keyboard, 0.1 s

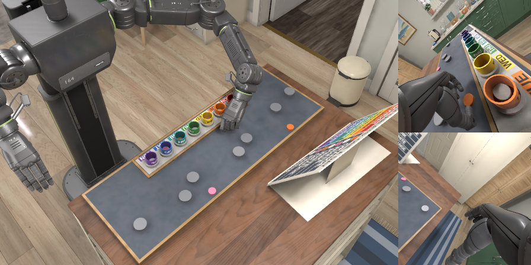R -411 795 532, 0 100 0, 67 0 -74, 81, tips 13 -10 103, 18 89 104, 3 90 105, -11 90 102, -24 88 86. L 71 1077 890, 0 100 0, 57 0 83, 21, tips 13 -16 91, 14 -62 91, 5 -36 62, -9 -34 56, -18 -33 50. Camera 1106, -2 78 63, 100 3 0

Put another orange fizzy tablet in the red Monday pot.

L> f2 l1 x7
